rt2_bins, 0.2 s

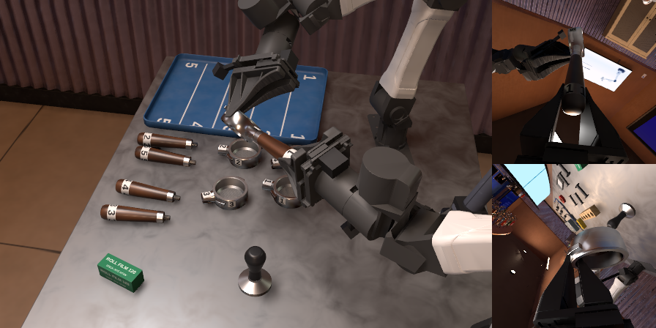R 410 -104 230, 32 87 -38, -54 -17 -83, 8. L 319 20 233, 57 -82 7, 81 54 -21, 29. Camera 404 690 819, -2 -75 -66, -100 2 0

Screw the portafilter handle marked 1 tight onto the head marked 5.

0 128 128 128 128 128 128 255 128 128 128 178 56 101 191
